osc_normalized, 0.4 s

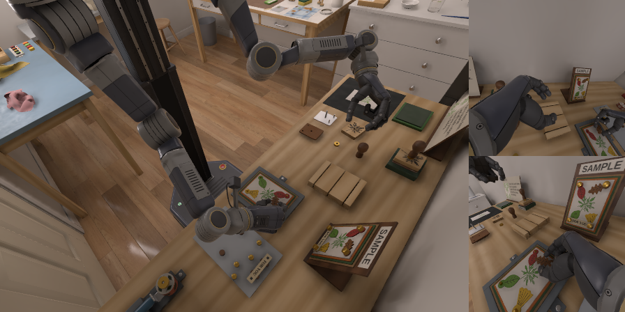R 527 -47 839, -31 65 -69, 90 44 0, 12, tips 16 27 124, 16 65 125, 6 44 67, -10 41 60, -22 40 55. L 595 242 1000, 1 -80 -60, -100 -1 0, 40, tips 15 -20 124, 24 -74 126, 7 -75 126, -10 -40 66, -22 -39 60. Base. Camera 723 -316 1484, -50 39 -77, 71 70 -11

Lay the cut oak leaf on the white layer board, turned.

[0.011, 0.003, -0.037, -0.014, 0.035, -0.023, 1.00, 0.000, 0.000, 0.000, 0.000, 0.000, 0.000, 0.000, 0.000, 0.000, 0.000, 0.000, 0.000, 0.000, 0.000, 0.000, 0.000, 0.000, 0.000, 0.000, 0.000, 0.000, 0.17, 0.000, 0.000, 0.000, 0.000, 0.000, 0.000, 0.000, 0.000, 0.000, 0.000, 0.000, 0.000, 0.000, 0.000, 0.000, 0.000, 0.000, 0.000]
